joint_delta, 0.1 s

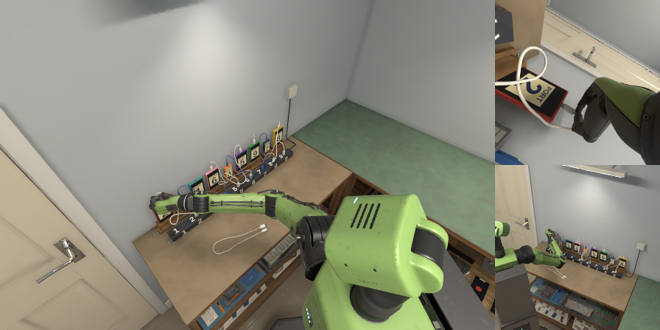R joints 6 49 84 -13 -36, 603 -555 200, 61 -78 -14, 78 62 -1, 0, tips 16 39 107, 19 52 109, 7 45 62, -10 44 56. Torso joints 778. Base. Camera 263 125 1041, -5 -70 -72, -100 9 -3

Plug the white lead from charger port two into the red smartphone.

R504491485509491500t504522484i505479482m500500500r500500500 B500500500
